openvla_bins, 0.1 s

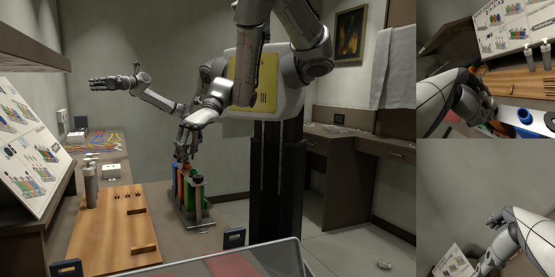R -445 -249 1188, -1 23 -97, -100 9 3, 104, tips 9 -10 133, 25 112 135, 7 113 135, -11 113 131. L -61 48 787, -18 98 11, 52 0 85, 23, tips 15 -31 134, 25 -71 135, 6 -69 135, -11 -47 60. Base. Camera 361, -1 -98 -20

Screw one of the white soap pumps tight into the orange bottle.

128 128 128 128 128 128 255 128 128 128 128 128 128 128 128 128 128 128 128 128 129 128 128 128 128 19 128 128 128 128 128 128 128 128 128 128 128 128 128 128 128
